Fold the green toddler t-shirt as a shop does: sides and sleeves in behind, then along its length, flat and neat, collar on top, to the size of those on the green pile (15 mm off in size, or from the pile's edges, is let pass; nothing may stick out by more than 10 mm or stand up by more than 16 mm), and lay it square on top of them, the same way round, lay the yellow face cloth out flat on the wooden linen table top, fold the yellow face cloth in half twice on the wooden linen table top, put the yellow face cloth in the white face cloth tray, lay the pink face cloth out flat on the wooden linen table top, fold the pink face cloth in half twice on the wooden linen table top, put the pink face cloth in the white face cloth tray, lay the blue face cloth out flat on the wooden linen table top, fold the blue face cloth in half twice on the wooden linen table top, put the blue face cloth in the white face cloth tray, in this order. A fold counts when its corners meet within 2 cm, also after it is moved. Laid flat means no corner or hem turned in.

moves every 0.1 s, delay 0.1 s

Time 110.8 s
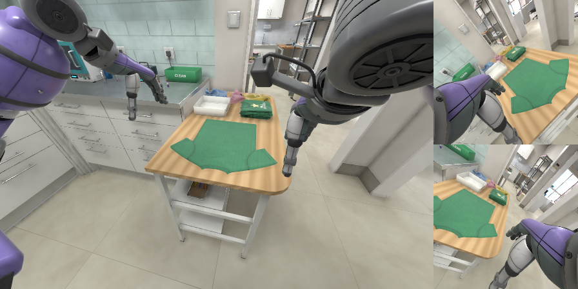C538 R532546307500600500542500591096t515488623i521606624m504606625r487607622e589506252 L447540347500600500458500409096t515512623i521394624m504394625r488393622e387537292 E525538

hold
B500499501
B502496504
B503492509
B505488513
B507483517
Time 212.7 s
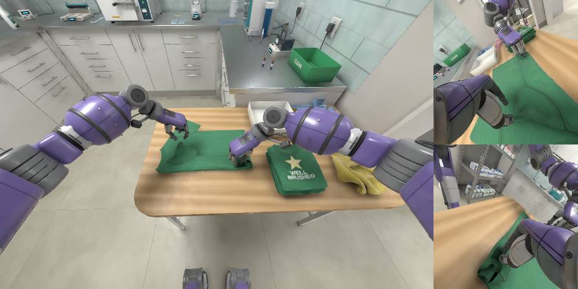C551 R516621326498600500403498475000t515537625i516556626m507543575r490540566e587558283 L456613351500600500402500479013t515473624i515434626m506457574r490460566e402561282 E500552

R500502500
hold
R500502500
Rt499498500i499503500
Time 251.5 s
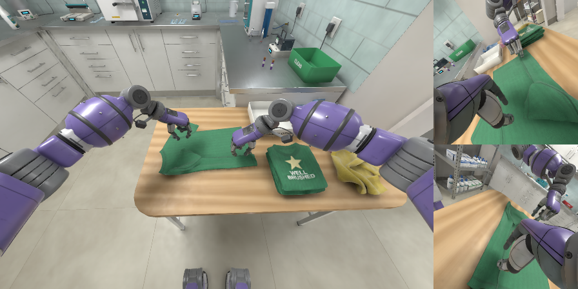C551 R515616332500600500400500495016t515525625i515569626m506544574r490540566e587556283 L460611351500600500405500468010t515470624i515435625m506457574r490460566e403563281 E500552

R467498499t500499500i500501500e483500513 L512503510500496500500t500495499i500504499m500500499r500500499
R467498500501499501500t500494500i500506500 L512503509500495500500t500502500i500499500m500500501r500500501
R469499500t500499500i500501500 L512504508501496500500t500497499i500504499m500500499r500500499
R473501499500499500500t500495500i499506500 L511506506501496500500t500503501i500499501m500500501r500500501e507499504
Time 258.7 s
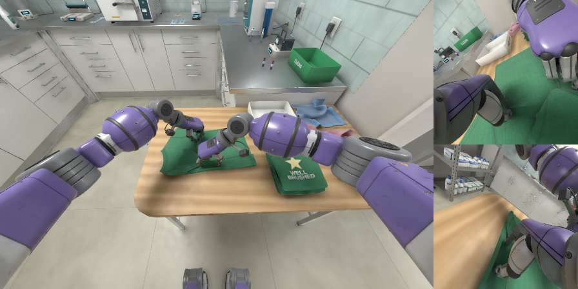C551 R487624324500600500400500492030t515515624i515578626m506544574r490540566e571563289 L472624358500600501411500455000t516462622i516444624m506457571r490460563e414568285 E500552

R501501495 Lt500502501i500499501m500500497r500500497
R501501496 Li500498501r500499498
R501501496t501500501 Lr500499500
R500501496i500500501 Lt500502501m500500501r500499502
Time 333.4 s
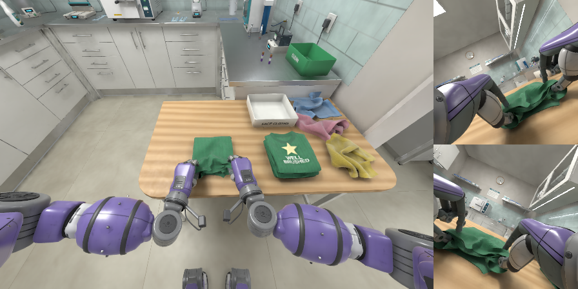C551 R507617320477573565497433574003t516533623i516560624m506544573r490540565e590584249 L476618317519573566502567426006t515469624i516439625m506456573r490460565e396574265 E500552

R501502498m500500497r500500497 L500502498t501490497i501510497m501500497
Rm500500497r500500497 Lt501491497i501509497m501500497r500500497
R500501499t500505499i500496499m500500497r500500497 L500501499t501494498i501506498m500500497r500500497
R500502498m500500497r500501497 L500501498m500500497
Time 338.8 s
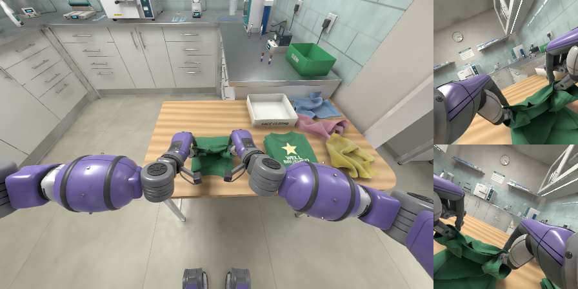C551 R507602333476586544497454589000t516539623i517554624m507545563r490543556e591574265 L474603332521586546504546411000t516462623i517446624m507455563r490457556e392558273 E500552

R500482521490500501500 L498481522490500499500
R500484521490500500500 L499483522490500499500e502478513
R500485522490500500500 L500484523490500499500
R500487523490500500500 L500486523490500499500
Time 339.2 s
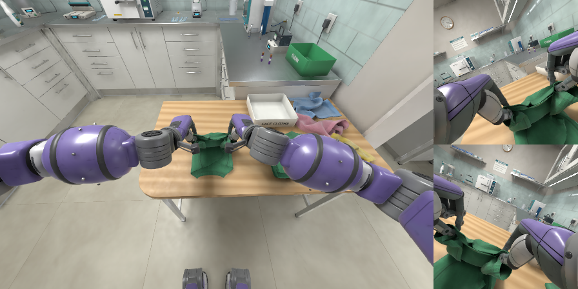C551 R507596341476592532497466594000t516539623i517554624m507545563r490543556e589568273 L474595340523592533503533406000t516462623i517446624m507455563r490457556e392550278 E500552

R500489523490500500500 L499489523491500499500
R500491523491500500500e491484518 L499491523491500500500
R499493523491500500500 L499492523491500500500
R500494522492500500500 L500493523492500500500
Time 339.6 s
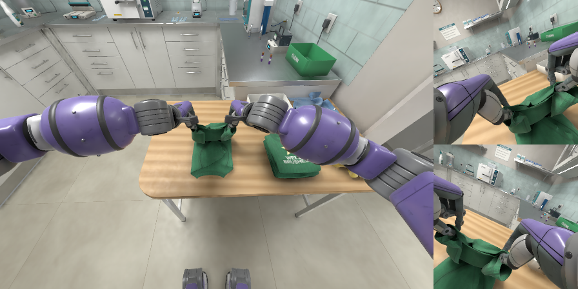C551 R507591350476595519497480598000t516539623i517554624m507545563r490543556e586562281 L474591349524595520504520402000t516462623i517446624m507455563r490457556e395543283 E500552

R500495521493500500500 L499495521493500500500
R500496519494500500500 L500496519494500499500e510490510
R500497517494500500500 L500497517494500499500
R500498514495500500500 L499498515495500500500
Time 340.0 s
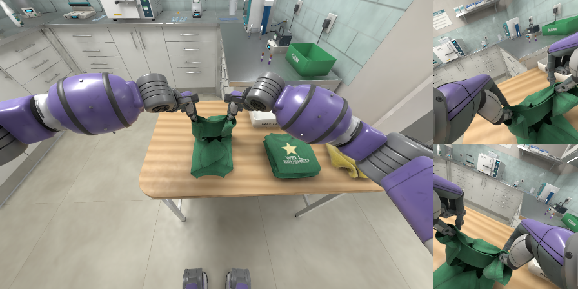C551 R507589359476597507497492600000t516539623i517554624m507545563r490543556e580557288 L474588358524597509504508400000t516462623i517446624m507455563r490457556e400538288 E500552

R501499509 L499499509
hold
R500500500
hold
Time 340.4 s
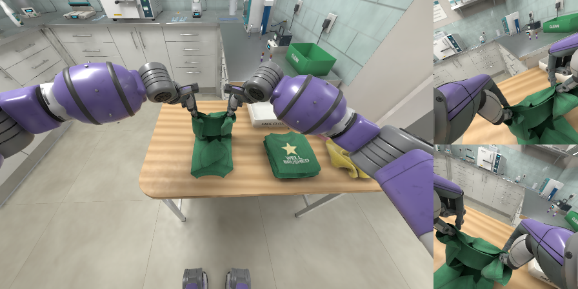C551 R507589362476597504497495600000t516539623i517554624m507545563r490543556e578556289 L474588361524597506503505400000t516462623i517446624m507455563r490457556e401538289 E500552

L500501500
hold
hold
hold
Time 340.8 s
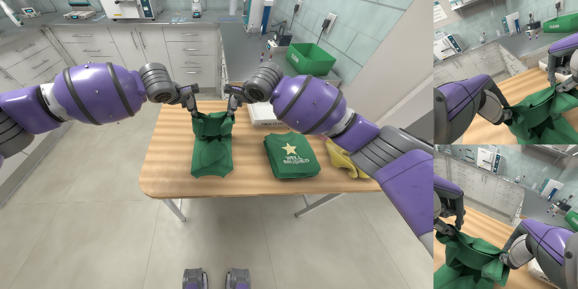C551 R507589362476597504497495600000t516539623i517554624m507545563r490543556e578556289 L474588361524597506504505400000t516462623i517446624m507455563r490457556e401538289 E500552

L500501500
hold
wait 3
R500500496502500500500 L500500496502500500500
R500500492504500500500 L501500492504500500500
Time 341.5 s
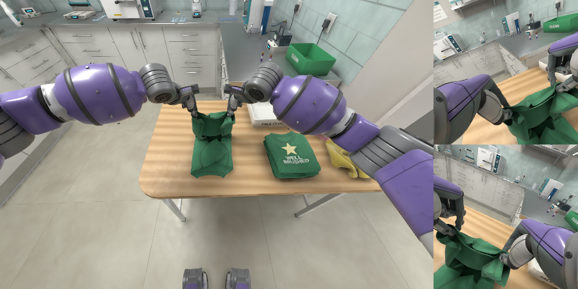C551 R507589362476597505497494600000t516539623i517554624m507545563r490543556e579557289 L474588361524597507503506400000t516462623i517446624m507455563r490457556e401538289 E500552

R500501488506500500500 L500501488505500500500
R500501486507500500500 L501500486506500500500
R500501484508500501500 L501501484508500501500
R500502483508500501500 L501501483509500501500
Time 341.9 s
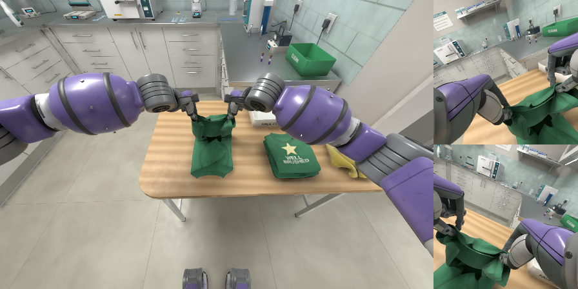C551 R507589357476596513497486599000t516539623i517554624m507545563r490543556e581559286 L474589356524596514504513401000t516462623i517446624m507455563r490457556e398540287 E500552

R501503483509500500500e512507488 L501502482509500500500
R500503481509500500500 L501503481510500500500e491508490
R500504480510500500500 L501504480510500501500
R500504480511500500500 L501504479511500501500
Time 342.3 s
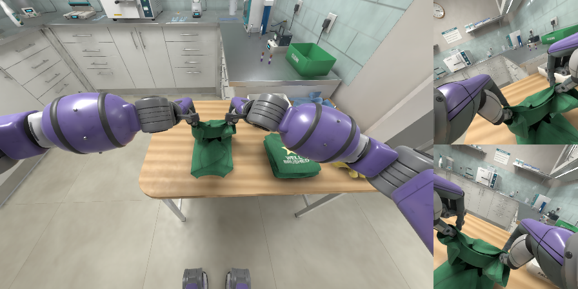C551 R507590350475593525497473596000t516539623i517554624m507545563r490543556e586562281 L474589349523593527503527404000t516462623i517446624m507455563r490457556e395543283 E500552

R500507479511500500500 L500507478510500501500
R500508479511500500500 L500508477511500501500
R500510478511500500500 L500510478511500501500
R500512478511500499500 L501513478512500501500
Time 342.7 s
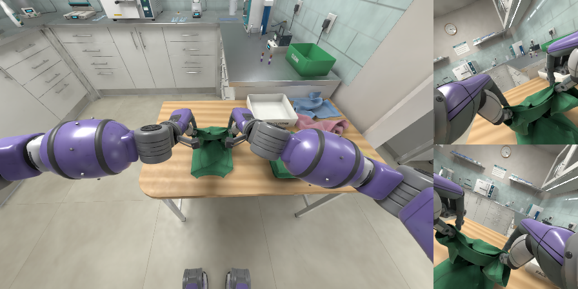C551 R507592342475588540497459591000t516539623i517554624m507545563r490543556e589568273 L474592341522589541503541409000t516462623i517446624m507455563r490457556e392549279 E500552

R500514479511500499500 L501515478511500501500e500518490
R499514480511500500500 L501515479511500501500e501518491
R499516481510501500500 L501516480511499501500e502519491
R500518481510501500500 L501520480510499501500
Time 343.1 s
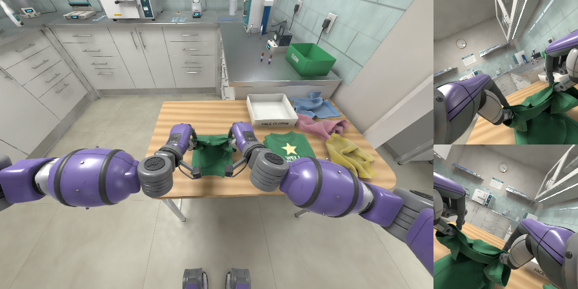C551 R507597334476581553497445584000t516539623i517554624m507545563r490543556e591574265 L474597332520581554502555417000t516462623i517446624m507455563r490457556e392556274 E500552

R500518483510501499500e500512481 L501520483510499501500
R500519484509500499500i501494498e500511483 L501521485509500501500
R500518486508500500500e499510485 L501520486508500501500
R500518487507500500500 L501519488507500501500
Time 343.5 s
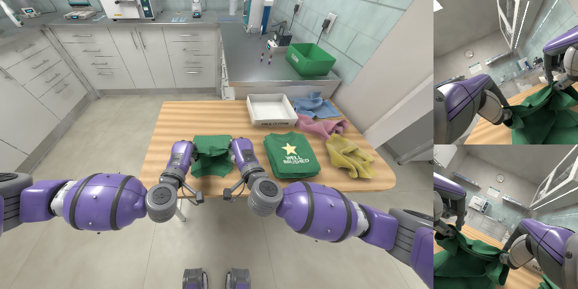C551 R507605328477574563497435576000t516539623i517554624m507545563r490543556e591580257 L475605326519574565502566425000t516462623i516446624m507455563r490457556e393565270 E500552

R500515490507501500500 L501516491506500500500
R499513492505500500500t500508498 L500514493505500500500
R499509496503500500500 L500508495
hold
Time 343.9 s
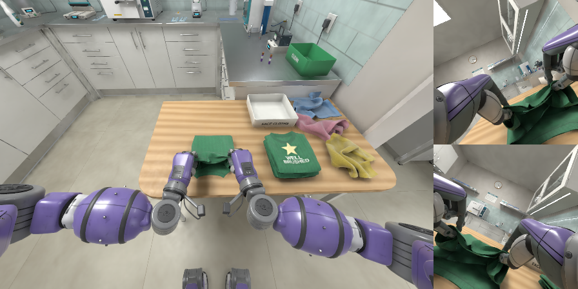C551 R506610324477569569497429570000t516539623i517554624m507545563r490543556e590583251 L475611322518568571502572430000t516462623i516446624m507455563r490457556e395570267 E500552

Ri501493497 L500500500
hold
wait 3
L500499500
hold
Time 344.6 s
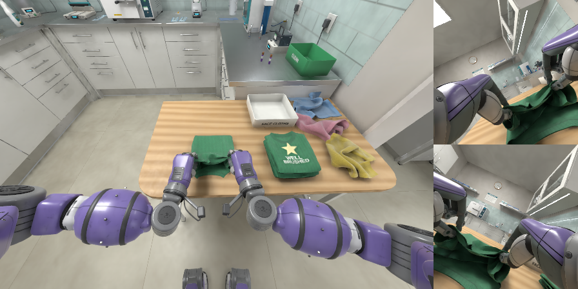C551 R506611324477568569498428570000t515540623i516554624m507545563r490543556e590584251 L475611322518568571502572430000t516462623i516446624m507455563r490457556e396571267 E500552

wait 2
R499499499 L501499500
R497499499 L503499500
R496499499 L504499500
R496499500 L505500500
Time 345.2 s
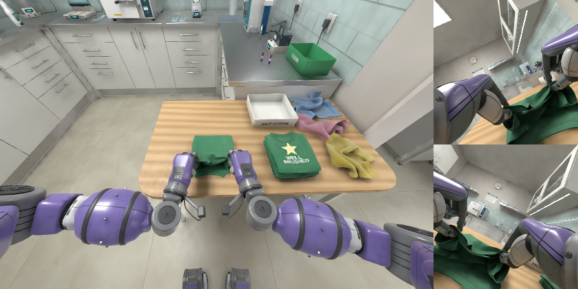C551 R506610324477568569498428570000t515540623i516554624m507545563r490543556e589584251 L475611322519568571502572430000t515462623i516446624m507455563r490457556e396571267 E500552

R496499500 L504500500
R495500500 L504500500
R495502499 L504502499
R495504498 L504504499
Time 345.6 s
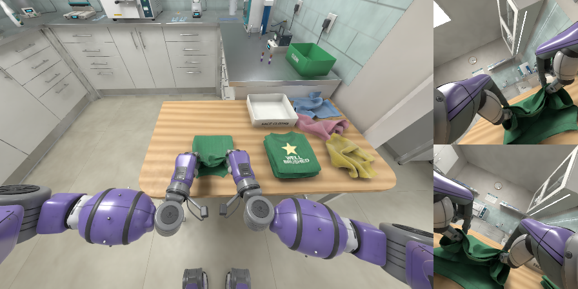C551 R504610324477568569498428570000t515540623i516554624m507545563r490543556e587585251 L477611322518568571502572430000t515462623i516446624m507455563r490457556e398572268 E500552

R496506498 L503506499e505502503
R497507499 L501507499
R500507500 L500507499
R501506500 L499507499
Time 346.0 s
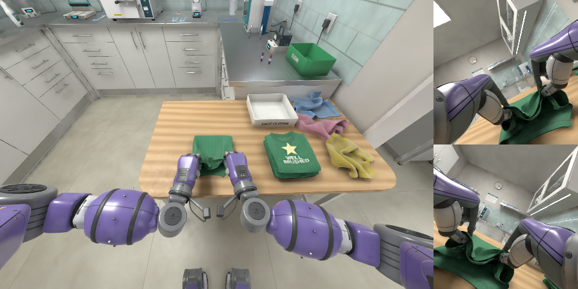C551 R502612323477568569498428570000t515540623i516554624m507545563r490543556e586586251 L478613322518568571502572430000t516462623i516446624m507455563r490457556e399573268 E500552

R503506499 L498506499
R503506499 L497506499
R504505500 L496505500
R504504500 L496504500
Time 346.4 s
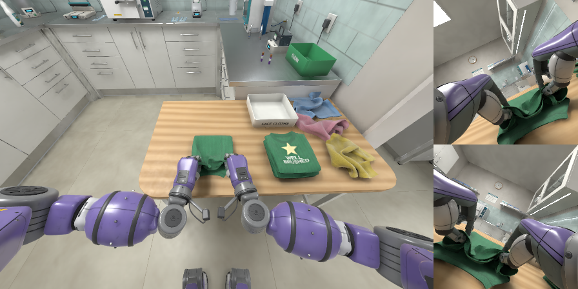C551 R503615323477568569498428570000t515540623i516554624m507545563r490543556e586587250 L478615321519568571502572430000t516462623i516446624m507455563r490457556e399574267 E500552

R504503500 L496503500
R504503500 L497503500
R504502500 L497502500
R504502500 L497502500
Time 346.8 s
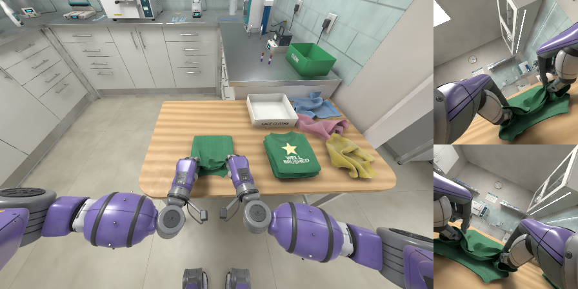C551 R505616323477568569498428570000t515540623i516554624m507545563r490543556e587586249 L476617321518568571502572430000t515462623i516446624m507455563r490457556e398574267 E500552

hold
hold
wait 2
R500499501i501492498 L501499501
R499498502e501498504 L501498501501500500500
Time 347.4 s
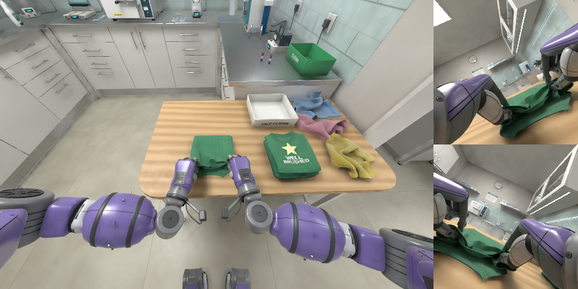C551 R506617323477568569498428570000t515540623i516554624m507545563r490543556e588586249 L475617321518568571502572430000t515462623i516446624m507455563r490457556e398573266 E500552

R499497502t501504499i501495499m500500502r500499502e501498505 L501497501t501495499i501504499m500500502r500501502
R499497502501500500500t500499500i500502500m500497504r500497506 L500498501t500502500i500497500m500501507r500501505
R500497502t500493501i499508501m500499509r500498506 L500497502t500507501i499492501m500500507r500503509
R499497501t500495501i499506501m500500508r500499506 L501497501t499506501m499501508
